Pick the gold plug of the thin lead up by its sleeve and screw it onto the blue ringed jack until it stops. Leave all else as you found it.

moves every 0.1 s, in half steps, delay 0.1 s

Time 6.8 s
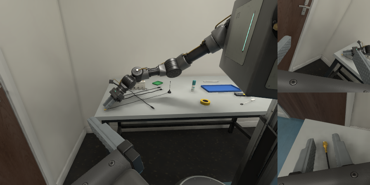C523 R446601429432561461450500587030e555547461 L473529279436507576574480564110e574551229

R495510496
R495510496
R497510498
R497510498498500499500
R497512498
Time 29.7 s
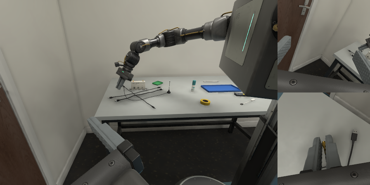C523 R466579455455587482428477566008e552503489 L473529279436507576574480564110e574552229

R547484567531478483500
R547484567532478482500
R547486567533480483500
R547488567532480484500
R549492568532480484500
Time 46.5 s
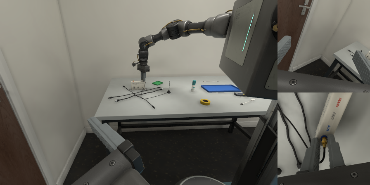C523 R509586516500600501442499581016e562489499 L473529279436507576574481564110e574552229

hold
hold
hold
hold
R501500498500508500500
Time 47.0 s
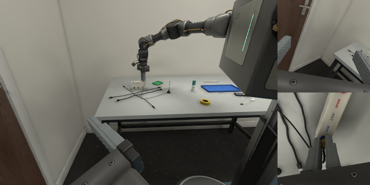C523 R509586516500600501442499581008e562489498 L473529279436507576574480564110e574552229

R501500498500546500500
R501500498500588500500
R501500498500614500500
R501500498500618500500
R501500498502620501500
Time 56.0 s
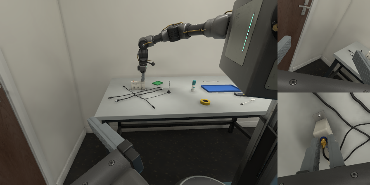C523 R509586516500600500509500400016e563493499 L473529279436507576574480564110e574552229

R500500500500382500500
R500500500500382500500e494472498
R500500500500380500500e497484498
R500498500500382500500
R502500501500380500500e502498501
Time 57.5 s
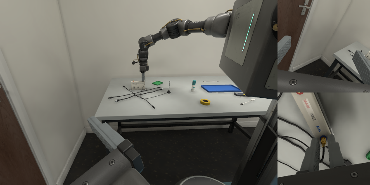C523 R509586516500600500502500600016e562488498 L473529279436507576574481564110e574552229

R500500500500390500500
R500500500500428500500
R500500500500470500500
hold
R500500500500500500485
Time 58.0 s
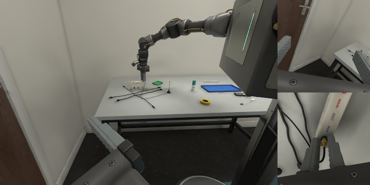C523 R509586516500600501442500581016e561488498 L473529279436507576574480564110e574551229

hold
hold
hold
R503500500500508500500
R503500500500546500500
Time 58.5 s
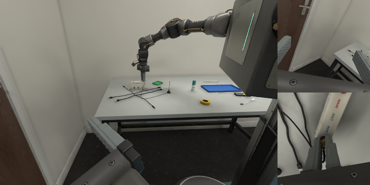C523 R509586516500600501443500582008e561488498 L473529279436507576574480564110e574551229

R501500498500590500500
R501500498500614500500
R501500498502620501500
R501500498502620501500
R501500498500620500500
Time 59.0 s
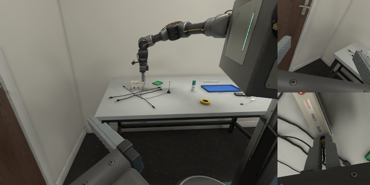C523 R509586516500600501531499595008e563493499 L473529279436507576574480564110e574551229

R501500498500618500500
R501500498502618501500e503510502
R501500498502618501500e504498501
R501500498500620500500
R501500498500620500500e498502499
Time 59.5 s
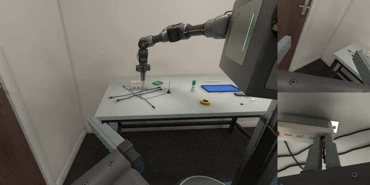C523 R509586516500600501598500521008e563495499 L473529279436507576574480564110e574551229

R501500498500618500500e501498498
R501500498502618501500
R501500498500618500500e501500498
R501500498500618500500e496496499
R501500498500620500500
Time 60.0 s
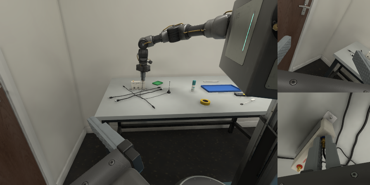C523 R509586516500600500567500426008e563495499 L473529279436507576574480564110e574552229

R501500498500620500500e500502500
R501498498500618500500e498498499
R501498498500618500500e501496498
R501498498502610501500e500498503
R501498498500574500500
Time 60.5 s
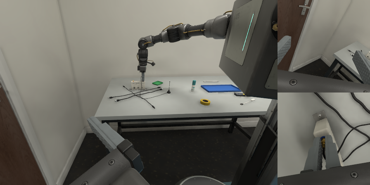C523 R509586516500600501471501404008e563495499 L473529279436507576574481564110e574551229

R501498498500530500500
hold
hold
R501498498500498500510
R501498498500498500508
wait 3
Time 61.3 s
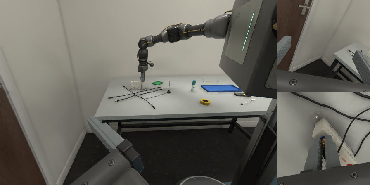C523 R509586516500600501458501409008e563496499 L473529279436507576574480564110e574551229

hold
hold
hold
R499500502500492500500
R500500500500454500500
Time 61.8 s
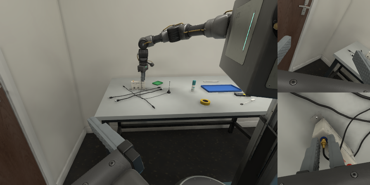C523 R509586516500600501460501408016e563495499 L473529279436507576574480564110e574551229

R500500500498412499500
R500500500498386499500
R500500500500382500500e493474500
R500500500500380500500
R502500501500380500500
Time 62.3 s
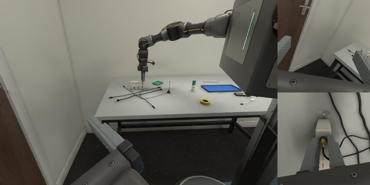C523 R509586516500600500539500408016e562492499 L473529279436507576574481564110e574551229

R502500501500382500500
R500498500500382500500e500492500
R500498500500382497500e498500499
R500500500498380499500
R500500500498382499500e497502500
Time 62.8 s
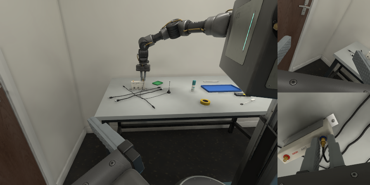C523 R509586516501600500600499498016e561489498 L473530279436507576574480564110e574553229

R498496499500382500500e500500503
R502502501500382500500e500506503
R502502501500380500500
R500500500498380499500e498502499
R498498499498382499500e500506500
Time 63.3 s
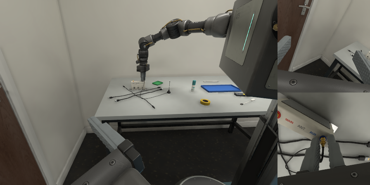C523 R509586516501600501552499586016e561488498 L473529279436507576574481564110e574551229

R500500500498380499500 Le500500500
R502500501500382500500e503500502
R500498500500380500500
R504504501498390499500e502506501
R497498500498428499500
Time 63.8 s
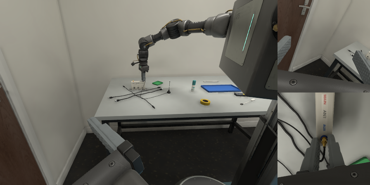C523 R509586516501600501453500588016e561488498 L473529279436507576574480564110e574552229

R500500500500470500500
hold
R500498500500500500485
R500500500
hold
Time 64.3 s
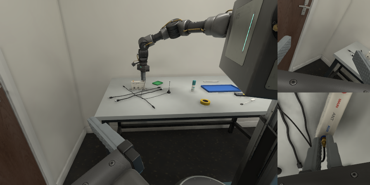C523 R509586516501600501442500581008e561488498 L473529279436507576574481564110e574552229

hold
R501502498500508500500
R501502498499548502500
R501502498499590502500
R501502498500614500500
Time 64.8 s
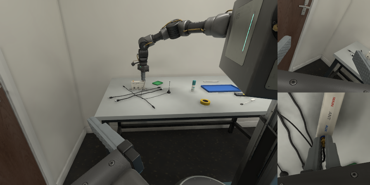C523 R509586516500600500469500595008e562490499 L473529279436507576574480564110e574552229

R501502498500618500500
R501502498502620501500
R501502498502620501500
R501502498500620500500e501512498
R501502498500620500500
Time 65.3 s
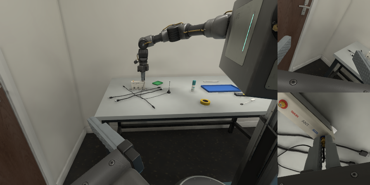C523 R509586516500600501566500575008e563495499 L473529279436507576574481564110e574552229

R501502498500620500500e501504498
R501502498500618500500e498496499
R501502498500618500500
R501500498501620498500e500502497
R501500498500618500500e500500500
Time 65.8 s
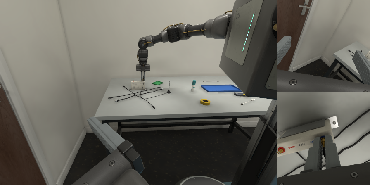C523 R509586516500600501598500479008e563496499 L473529279436507576574481564110e574552229

R501500498500618500500e501500498
R501500498502618501500e499502502
R501500498500618500500e501500498
R501500498500620500500e498500499
R501500498500618500500e498498499
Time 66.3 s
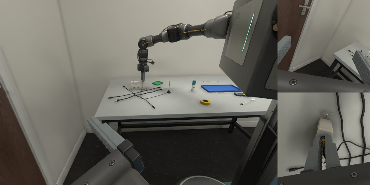C523 R509586516500600500530500405008e563495499 L473529279436507576574480564110e574552229

R501500498500618500500e501498498
R501500498500612500500
R501500498500572500500
R501500498500528500500
hold
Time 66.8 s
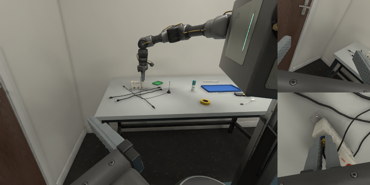C523 R509586516500600501459501409008e563496499 L473529279436507576574480564110e574551229

hold
R501500498500500500510
R501500498500500500508
hold
hold
R500500500500492500500
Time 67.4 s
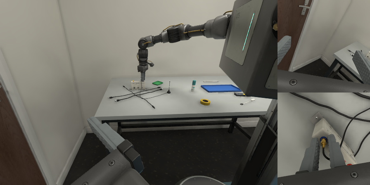C523 R509586516500600501458501409016e563496499 L473529279436507576574480564110e574551229

R500500500500452500500e496488502
R500500500498410499500
R502498501498386499500
R500498500500382500500
R500500500500380500500e497474498
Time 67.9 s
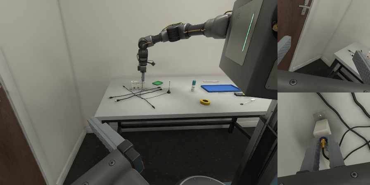C523 R509586516501600500508500400016e563494499 L473529279436507576574480564110e574552229

R500500500500382500500
R500498500498382499500
R500500500498380499500e494492498
R500500500500382500500e500496500
R502500501500380500500e503500502
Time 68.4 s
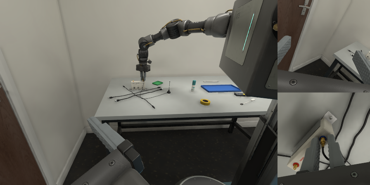C523 R509586516501600500595500468016e562489498 L473529279436507576574480564110e574551229

R502500501500382500500e503500502
R500500500498382499500e497504500
R497496500500382500500e500498500
R498500499500382500500e502504501
R502502501500382500500
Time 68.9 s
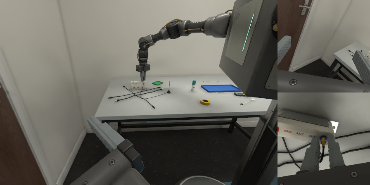C523 R509586516500600501576499566016e562489498 L473529279436507576574480564110e574551229

R502502501498382499500e498502499
R500498500498382499500e500500497
R500500500498382499500e500504497
R500500500500380500500e502500501
R500500500500388500500
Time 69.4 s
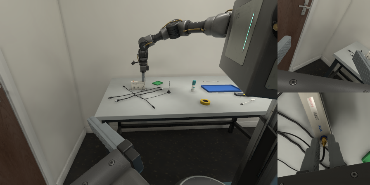C523 R509586516500600500482500598016e562489498 L473529279436507576574480564110e574552229

R500498500500426500500
hold
hold
R502502501500500500485
hold
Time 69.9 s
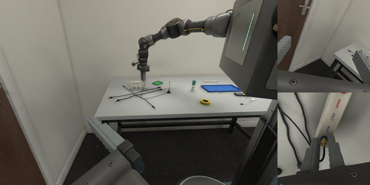C523 R509586516500600501442500582016e561488498 L473529279436507576574480564110e574552229

hold
R501500498
R501500498500508500500
R501500498500544500500
R501500498500584500500
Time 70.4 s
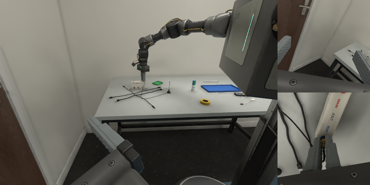C523 R509586516500600501443499582008e561488498 L473529279436507576574480564110e574552229

R501500498500608500500
R501500498500614500500
R501500498500614500500
R501500498502612501500
R501500498502614501500
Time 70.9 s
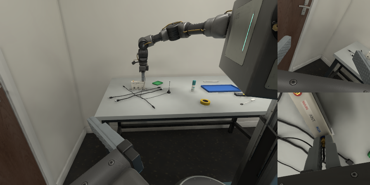C523 R509586516501600500536499593008e563494499 L473529279436507576574480564110e574552229

R501500498502614501500e504512501
R501500498500612500500e500504497
R501500498500614500500e500500497
R501500498500612500500e498498499
R501500498502612501500
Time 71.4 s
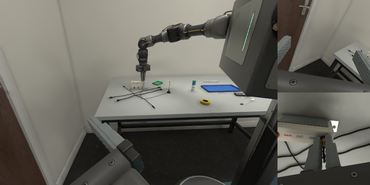C523 R509586516500600500598500520008e563495499 L473529279436507576574480564110e574551229

R501500498502612501500e503502502
R501500498500614500500e500494497
R503500500500614500500
R501500498500608500500e497504500
R501500498500590500500
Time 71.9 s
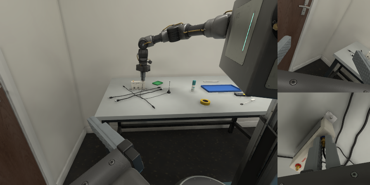C523 R509586516500600501571501429008e563496499 L473529279436507576574480564110e574552229

R501500498500570500500e498498499
R501500498500556500500
R501500498500552500500
R501500498500552500500e497498500
R501500498500554500500
